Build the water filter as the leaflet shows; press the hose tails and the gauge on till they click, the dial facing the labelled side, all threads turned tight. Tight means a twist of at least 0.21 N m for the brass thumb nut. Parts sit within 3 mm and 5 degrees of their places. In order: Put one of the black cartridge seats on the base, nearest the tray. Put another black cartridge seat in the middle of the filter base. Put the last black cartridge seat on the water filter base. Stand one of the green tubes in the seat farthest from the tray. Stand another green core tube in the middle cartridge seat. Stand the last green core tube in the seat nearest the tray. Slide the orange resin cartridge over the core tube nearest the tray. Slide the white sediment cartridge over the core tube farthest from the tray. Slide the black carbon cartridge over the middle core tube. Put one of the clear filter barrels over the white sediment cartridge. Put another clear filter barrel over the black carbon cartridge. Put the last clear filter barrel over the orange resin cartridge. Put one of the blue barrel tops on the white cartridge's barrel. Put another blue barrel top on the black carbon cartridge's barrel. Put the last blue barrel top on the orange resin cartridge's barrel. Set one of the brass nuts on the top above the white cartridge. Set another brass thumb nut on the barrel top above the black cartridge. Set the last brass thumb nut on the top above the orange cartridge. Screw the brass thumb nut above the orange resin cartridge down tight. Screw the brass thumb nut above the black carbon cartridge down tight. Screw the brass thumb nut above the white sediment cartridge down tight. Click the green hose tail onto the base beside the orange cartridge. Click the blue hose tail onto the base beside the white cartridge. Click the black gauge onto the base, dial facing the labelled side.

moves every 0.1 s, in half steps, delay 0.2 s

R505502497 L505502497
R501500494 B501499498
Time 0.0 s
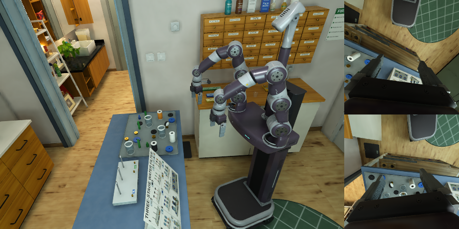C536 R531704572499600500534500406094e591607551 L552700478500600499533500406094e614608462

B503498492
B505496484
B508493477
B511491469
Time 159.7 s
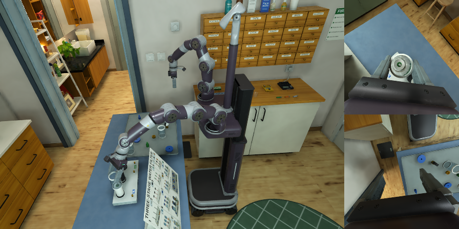C536 R490704639500600500503500400094e538609606 L402734425462585464432500573056e484659472

L503554500
L504548502
L503536500
L501518502
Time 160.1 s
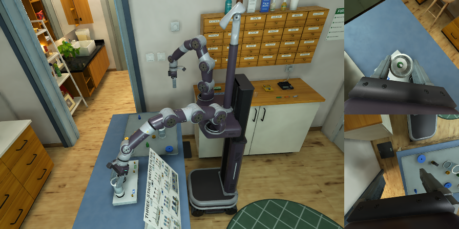C536 R490704639499600500503500400094e538609606 L402746426462585464432500573056e483666471

hold
hold
hold
hold
L504504499
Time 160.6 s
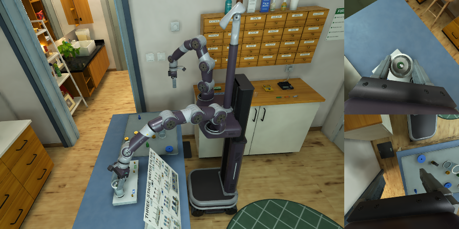C536 R490704639499600500503500400094e538609606 L402749426462585464432500573056e482668471

L504508499
L503510500
L504510502
L503504500
hold
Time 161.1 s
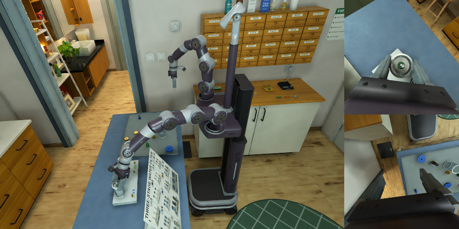C536 R490704639499600500503500400094e538609606 L403751426462585464432500573056e482670470

hold
hold
L501498502500500500510
L501498502500500500509
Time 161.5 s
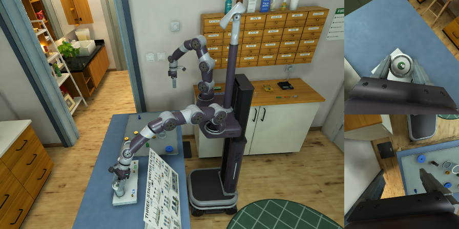C536 R490704639499600500503500400094e538609606 L403751425462585464432500573056e482670470

hold
hold
L504482502
L505454504
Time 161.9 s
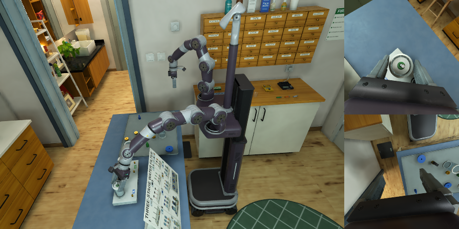C536 R490704639499600500503500400094e538609606 L403751426462585464432500573065e482670470

L509434516
L518430532500502500500
L526440553500506500500
L536462575500508500500
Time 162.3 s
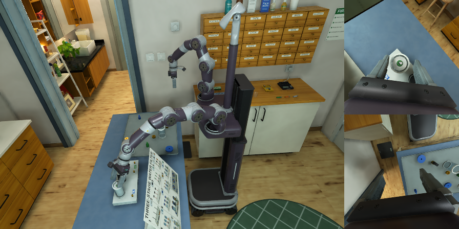C536 R490704639500600500503500400094e538609606 L404740429461585464433500574065e484659473

L544482592502508499500
L547494599502508499500
L546502602502510499500
Re498502501 L547506604502510499500e518458549
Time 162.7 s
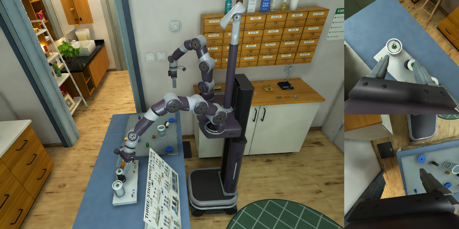C536 R490704639500600500503500400094e538609606 L413735450458585467438500578065e490643482

L547506604500512497500
L548506606502514499500
L550506604502514499500
L550506604502516499500
